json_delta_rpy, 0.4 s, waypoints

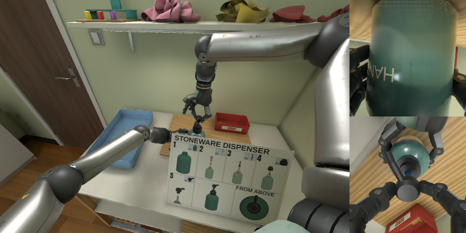R 552 -305 241, -2 2 -100, 95 30 -2, 24, tips 0 -22 144, 23 79 145, 0 20 146, -23 84 143. L 549 -305 88, -4 -90 -43, 100 -4 -1, 87, tips 0 56 145, 23 -49 146, 0 -49 146, -23 -48 147. Base. Head -20 38. Camera 136 -31 625, 74 -27 -62, -34 -94 0

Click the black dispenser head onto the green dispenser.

{"right": {"position": {"x": 0.0, "y": -1.3, "z": -13.4}, "rotation": {"roll": 0.0, "pitch": 0.2, "yaw": 0.0}, "grip": 0.08, "thumb": {"thumb_x": 0.0, "thumb_y": 24.3, "thumb_z": -9.7}, "index": {"index_x": 0.0, "index_y": -0.4, "index_z": 0.2}, "middle": {"middle_x": 0.0, "middle_y": -36.2, "middle_z": -18.0}, "ring": {"ring_x": 0.0, "ring_y": 4.9, "ring_z": -3.5}}, "left": {"position": {"x": 0.2, "y": -0.3, "z": -0.2}, "grip": 0.57, "thumb": {"thumb_x": 0.0, "thumb_y": -35.2, "thumb_z": -3.4}, "index": {"index_x": 0.0, "index_y": 19.0, "index_z": -1.4}, "middle": {"middle_x": 0.0, "middle_y": 18.1, "middle_z": -1.3}, "ring": {"ring_x": 0.0, "ring_y": 20.1, "ring_z": -1.8}}, "base": {"forward": 0.0, "left": -0.1, "turn_left": 0.0}, "head": {"pan": 0.2, "tilt": 0.1}}
